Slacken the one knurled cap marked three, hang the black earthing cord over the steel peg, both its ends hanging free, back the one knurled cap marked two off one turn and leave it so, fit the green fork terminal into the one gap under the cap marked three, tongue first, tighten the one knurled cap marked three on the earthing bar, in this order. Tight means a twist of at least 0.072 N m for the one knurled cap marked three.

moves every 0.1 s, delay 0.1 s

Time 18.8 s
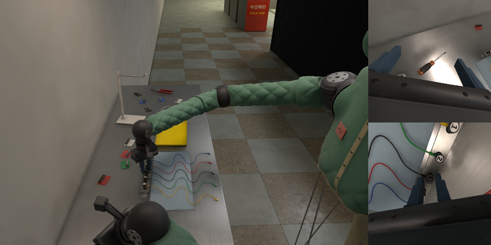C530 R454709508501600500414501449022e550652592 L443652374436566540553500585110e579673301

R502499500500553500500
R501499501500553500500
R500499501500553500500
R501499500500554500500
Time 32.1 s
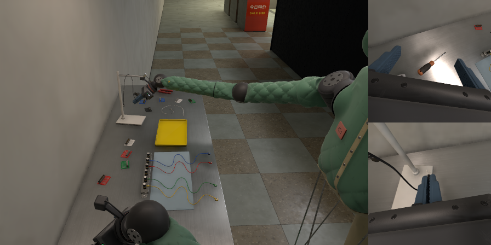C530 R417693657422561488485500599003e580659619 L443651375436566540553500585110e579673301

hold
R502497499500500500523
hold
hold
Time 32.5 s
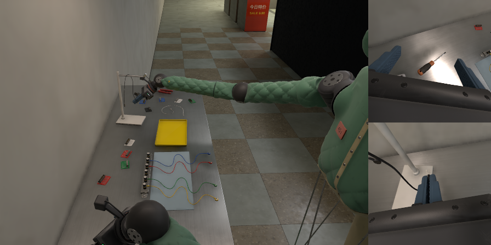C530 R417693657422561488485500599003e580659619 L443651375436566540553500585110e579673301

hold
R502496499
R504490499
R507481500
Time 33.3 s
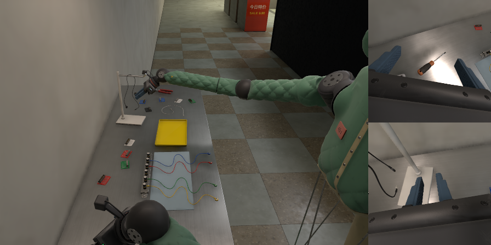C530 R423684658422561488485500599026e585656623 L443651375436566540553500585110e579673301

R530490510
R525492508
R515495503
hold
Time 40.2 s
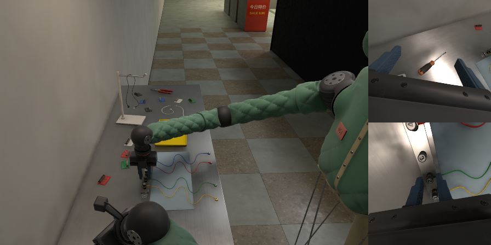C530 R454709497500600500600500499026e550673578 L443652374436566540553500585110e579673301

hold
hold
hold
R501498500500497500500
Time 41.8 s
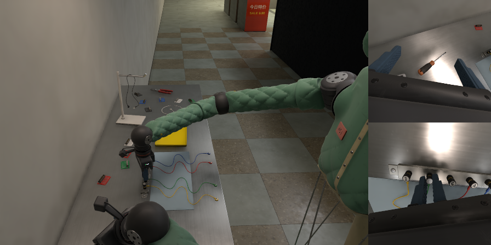C530 R454709497500600500462500593012e546658584 L443652374436566540553500585110e579673301

R501498501500447500500
R501498501500447500500
R501498501500446500500
R501498501500449500510
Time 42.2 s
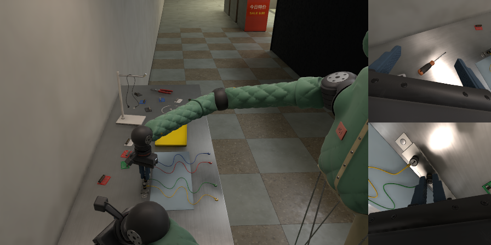C530 R454709497500600500403500526012e545653586 L443652374436566540553500585110e579673301

R501498501500468500509
hold
hold
R501498501500504500500
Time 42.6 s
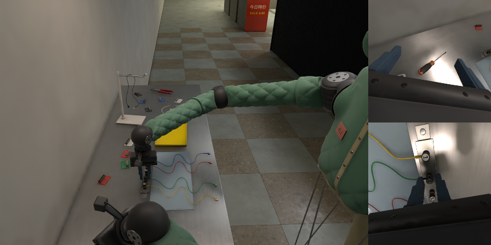C530 R454709497500600500401500488021e545650586 L443652374436566540553500585110e579673301

R501498501500523500500
R501499501500543500500
R501499501500552500500e499515490
R501499500500554500500
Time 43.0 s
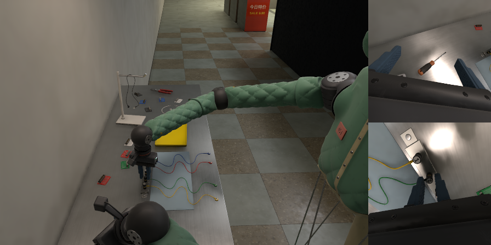C530 R454709497500600500405500530021e545652586 L443652374436566540553500585110e579673301

R502499500500554500500
R501498501500555500500
R501499501500555500500
R501499500500554500500
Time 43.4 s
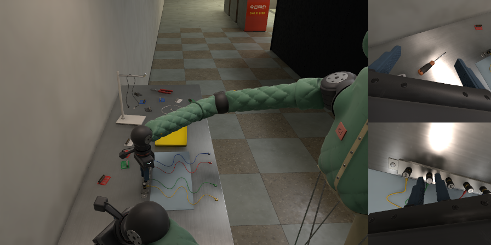C530 R454709497500600500457500590021e546657584 L443652374436566540553500585110e579673301

R501499500500554501500
R501498501500553500500
R502499501500554500500
R501499501500555500500e501518487
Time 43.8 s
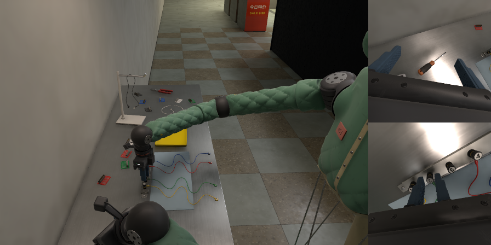C530 R454709497500600500537500593021e547662583 L443652374436566540553500585110e579673301

R501498501500553500500
R501499501500554500500
R501499501500555500500
R501500501500551500500
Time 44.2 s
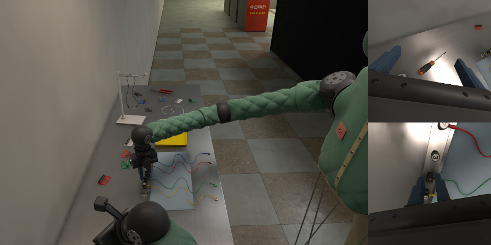C530 R454709497500600500593500537021e549669580 L443652374436566540553500585110e579673301

R501499501500532500500
hold
hold
R501498500500500500478
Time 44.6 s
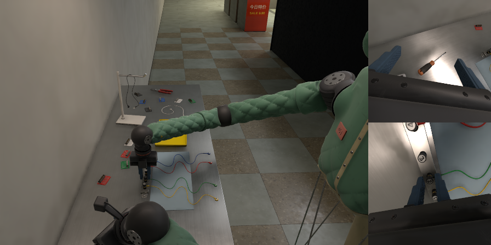C530 R454709497500600500600500499021e550673578 L443652374436566540553500585110e579673301

hold
hold
hold
R501498501500496500500
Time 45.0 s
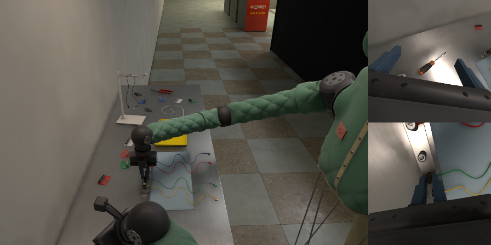C530 R454709497500600500600500499012e550673578 L443652374436566540553500585110e579673301

R501498501500477500500
R501498501500457500500
R501498501500448500500
R501498501500446500500
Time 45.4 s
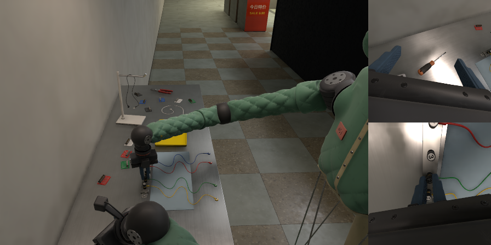C530 R454709497500600500591500542012e549670579 L443652374436566540553500585110e579673301

R501498501500446500500
R501498501500446500500
R501498501500445501500
R501498501500446501500
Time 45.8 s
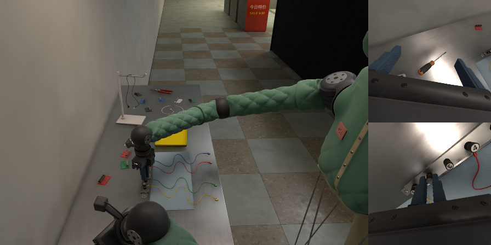C530 R454709497500600500532500595012e548663582 L443652374436566540553500585110e579673301

R501498501500445500500
R501498501500446500500
R501498501500447500500
R501498500500447500500
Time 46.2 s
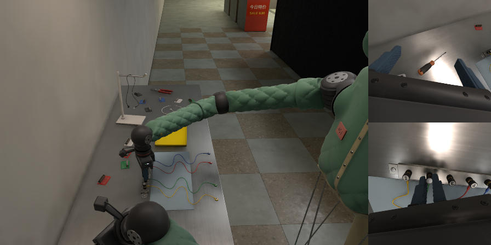C530 R454709497500600500453500588012e546657584 L443652374436566540553500585110e579673301

R501498500500446500500
R501498500500446500500
R501498500499446500500
R501498500499449500510
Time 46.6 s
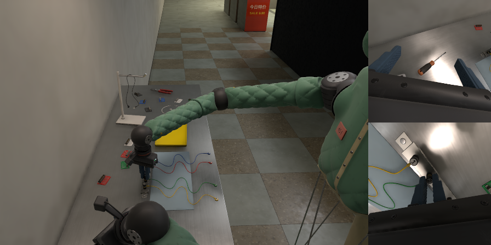C530 R454709497500600500403500526012e545652586 L443652374436566540553500585110e579673301

R501498501500469500500
R501499501500489500500
hold
hold
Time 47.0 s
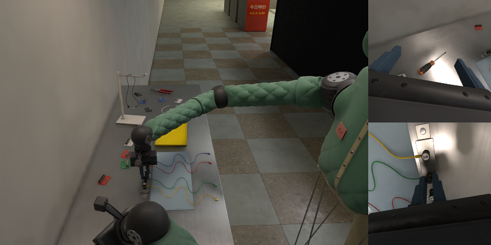C530 R454709497500600500401500487012e545650586 L443652374436566540553500585110e579673301

hold
hold
R501498500
hold
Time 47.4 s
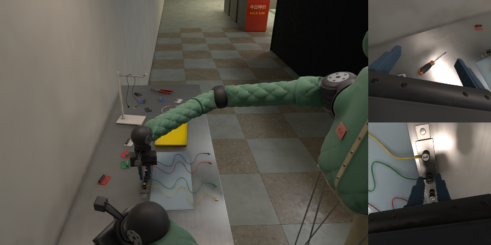C530 R454709497500600500401500488022e545650586 L443652374436566540553500585110e579673301

hold
hold
R501499501500523500500
R501499501500546500500
R501499501500554500500e500516490
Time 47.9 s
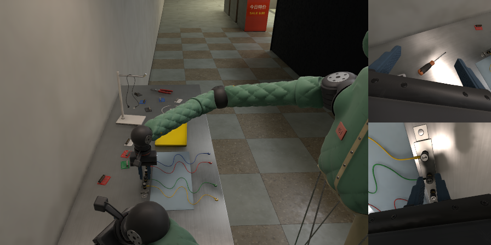C530 R454709497500600500400500492022e545651586 L443652374436566540553500585110e579673301

R501498501500555500500
R502499501500555500500
R501499501500555501500
R501499500500555501500
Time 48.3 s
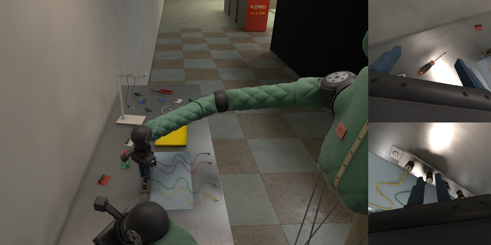C530 R454709497500600500432500574022e546656585 L443652374436566540553500585110e579673301

R501499500500551501500
R502500501500533503500
R503499501499511507500
R504499501499502513500
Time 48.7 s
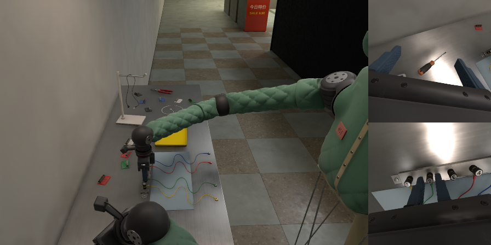C530 R454709497498600500494500600022e548660584 L443652374436566540553500585110e579673301

R505500501499500516500
R505500502499499518500
R504499501499499518497
R504501501499500518500
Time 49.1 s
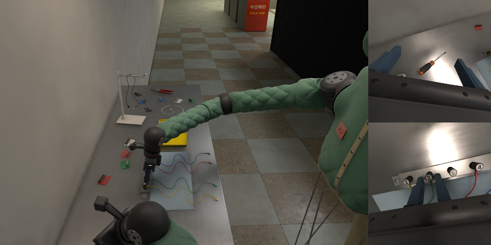C530 R455710497476597499496500600022e554662592 L443651374436565540553500585110e579673301

R504501501499500517500
R504502501499500518500
R503501501499500518497
R503502501499500517500
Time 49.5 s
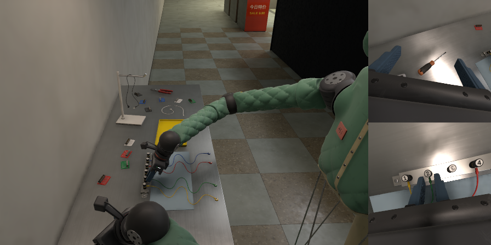C530 R457711497451587498496500600019e561665599 L443652374436566540553500585110e579673301

R503501500499500517500
R503502501500500513500
R502500500500500509500
R502499500500500505500
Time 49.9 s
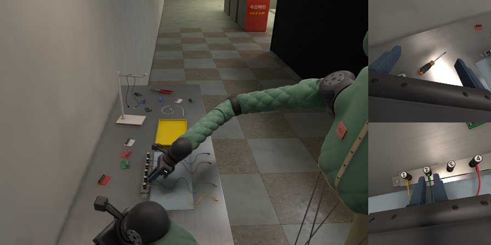C530 R458711497434575497496500600016e568670602 L443652374436566540553500585110e579673301

hold
hold
hold
R501499500500500500483
hold
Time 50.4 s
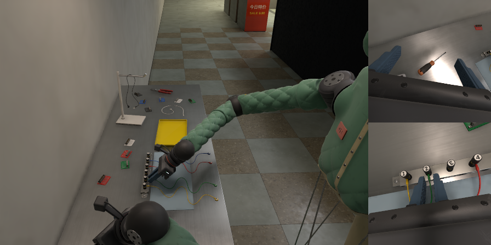C530 R458712497429571498496500600016e569671603 L443652374436566540553500585110e579673301

hold
hold
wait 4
R507499501
R512499502
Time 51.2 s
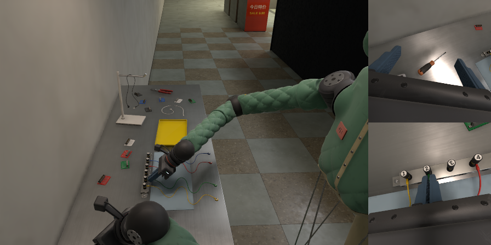C530 R458712497429571498496500600003e569671603 L443652374436566540553500585110e579673301

R512498508500500499500
R509498515500500498500
R505498522500500496500e505490511
R501498524500500496500e504489511
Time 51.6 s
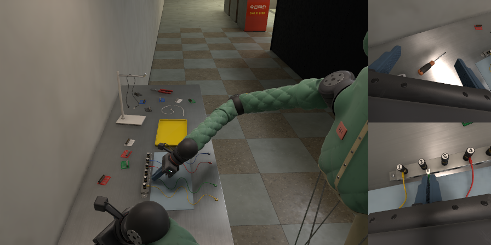C530 R462712499430572498496500600003e572670606 L443652374436566540553500585110e579673301

R497498520500500497500
R496499512500500498500
R497498506
hold
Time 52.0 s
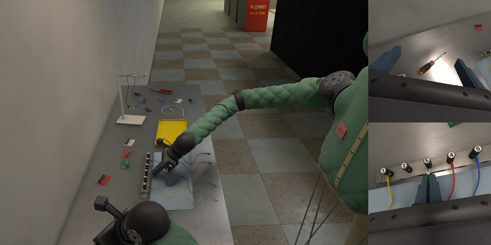C530 R461712508434575498496500600003e574666611 L443651374436566540553500585110e579673301

R501498500500500500500
hold
R501498500
R499498500
R498498500
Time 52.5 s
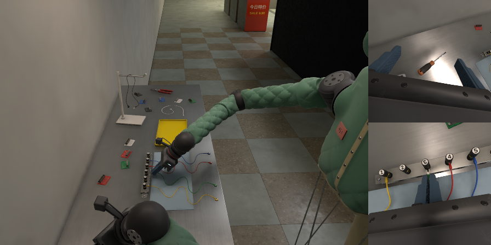C530 R461712509434575498496500600003e574666611 L443652374436566540553500585110e579673301

R497499500
R497499500
R497498500
R496498500
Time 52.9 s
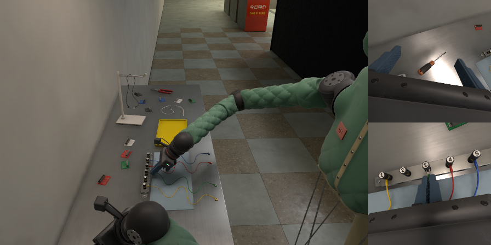C530 R459712509434576498496500600003e573666610 L443652374436566540553500585110e579673301

R496499500
R497499500
R498498500
R500498500
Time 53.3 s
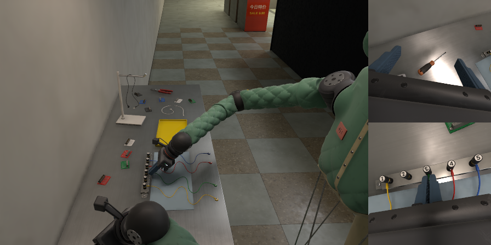C530 R457712509434575498496500600003e573666609 L443652374436566540553500585110e579673301

hold
hold
R500498500500500500519
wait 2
R501499500
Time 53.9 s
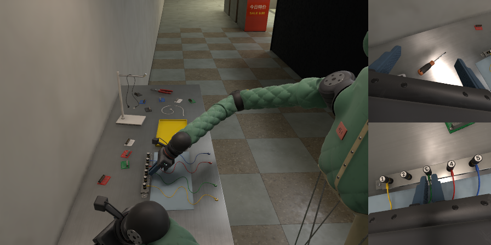C530 R457711509435576498496500600009e572666609 L443652374436566540553500585110e579673301

R501498500500500498500
R501497500500500494500
R499496500500500489500
R498496500500500485500
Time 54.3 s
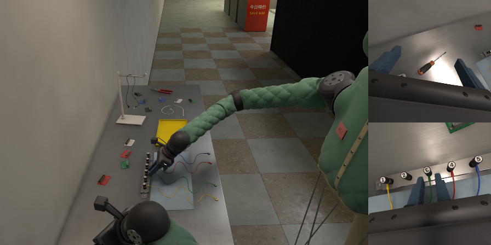C530 R457711509438578498496500600022e571665608 L443651374436566540553500585110e579673301

R498495500501500482500
R498496500501500480500
R498495500501500481500
R498496501501500481500
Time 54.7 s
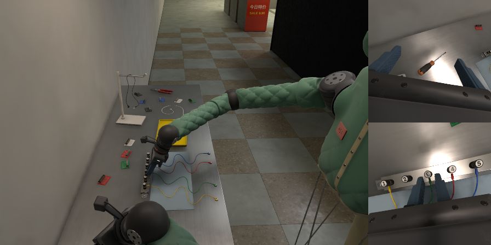C530 R456710508460592498496500600022e563662603 L443652374436566540553500585110e579673301

R498497500501500481500
R497497500501500481500
R497497500501500484500
R498497500501500488500
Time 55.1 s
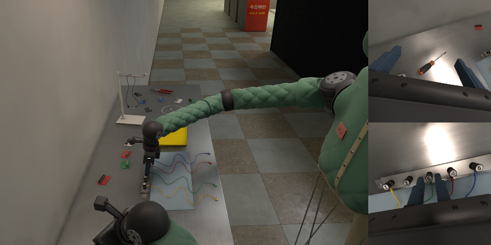C530 R454710508487599499496500600022e555659595 L443652374436566540553500585110e579673301

R500498501501489493500
R501498500500469497500
R501498501500455499500
R501498501500451500500
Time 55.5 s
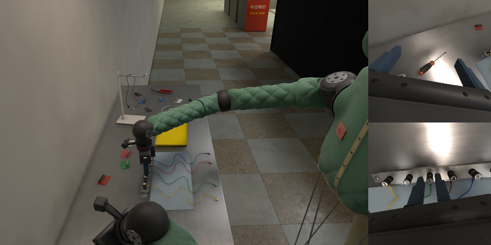C530 R453709508500600500483500599022e551657591 L443652374436566540553500585110e579673301

R500499501500450500500
R500498501500449500500
R501499500500450500500
R502499500500450500500
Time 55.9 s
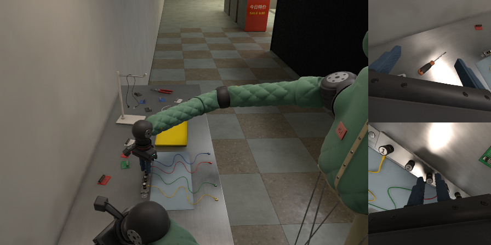C530 R453709508500600500415500553022e549652592 L443652374436566540553500585110e579673301

R501498501499450500500
R501498501499451500500
R501498501500450500500
R501498500500450500500
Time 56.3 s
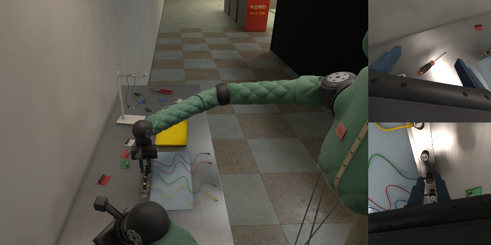C530 R453709508500600500400500490022e549649593 L443652374436566540553500585110e579673301

R501498500500451500500
R501499501500450500500
R501499501499450500500
R501498501499450500500
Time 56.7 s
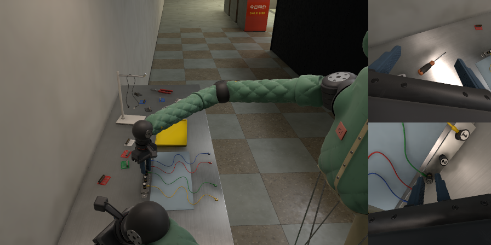C530 R453709508500600500442500419022e548645593 L443652374436566540553500585110e579673301

R501498501500451500500
R501498501500450500500
R501498500500461500500
R501499500500481500500
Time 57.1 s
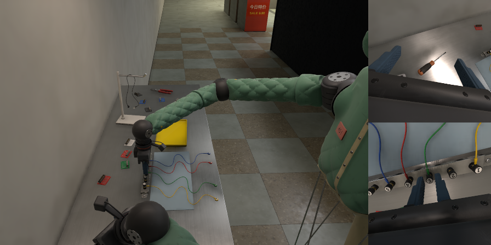C530 R453709508500600500503500400022e548643593 L443652374436566540553500585110e579673301

hold
hold
R501498501500500500500
hold
hold
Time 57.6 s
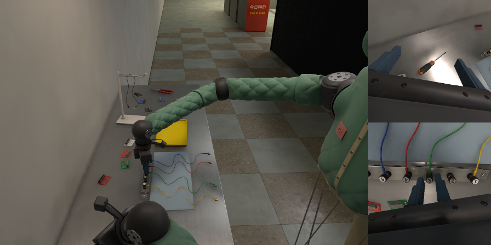C530 R453709508500600500529500404022e547642593 L443652374436566540553500585110e579673301

R502499501500500501478
hold
hold
hold
R501498500500512500500
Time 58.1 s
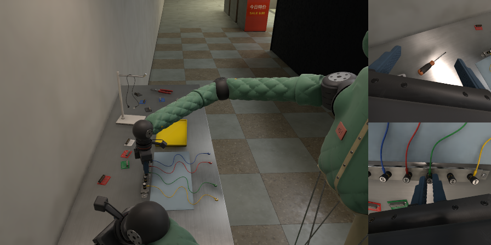C530 R453709508500600500529500404012e548642594 L443652374436566540553500585110e579673301

R501498500500534500500
R501498500500549500500
R501498500500553500500
R501498500500553500500
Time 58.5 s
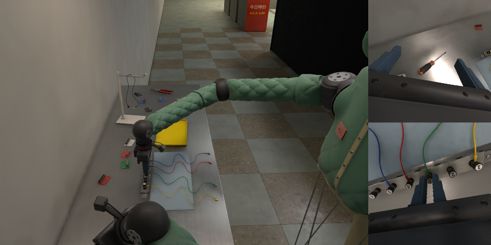C530 R453709508500600500486500401012e548644594 L443652374436566540553500585110e579673301

R501498500499554500500
R501498501499555500500
R501498501500553500500
R501498501500554500500
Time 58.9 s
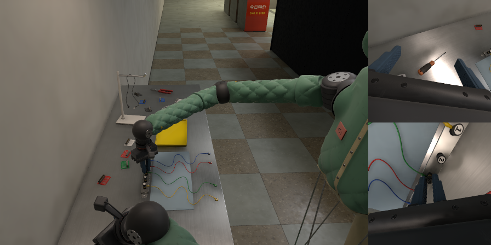C530 R453709508500600500425500434012e549647593 L443652374436566540553500585110e579673301

R501498500500555500500
R501498500500553500500
R501498500500553500500
R501498501500553500500
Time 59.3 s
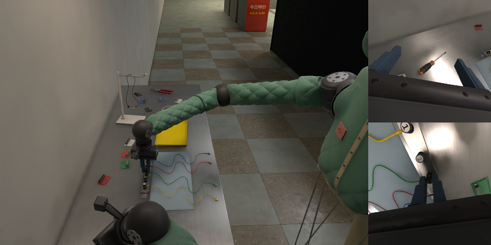C530 R453709508500600500402500520012e549651592 L443652374436566540553500585110e579673301

R501498501500553500500
R501498501500554500500
R501498500500554500500
R501498500500555500500
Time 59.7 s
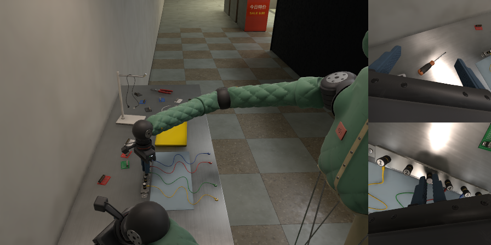C530 R453709508500600500446500584012e550655591 L443652374436566540553500585110e579673301

R501498500500554500500
R501498501500554500500
R501499501500554500500
R501499500500554500500
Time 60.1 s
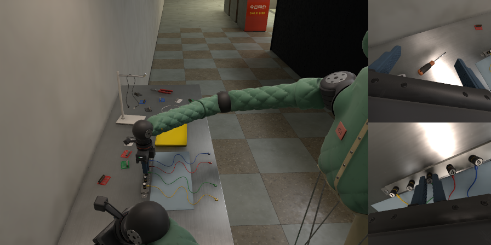C530 R453709508500600500515500599012e551659590 L443652374436566540553500585110e579673301

R501498500500553500500
R501498500500554500500
R501498500500554500500
R501498500500553500500
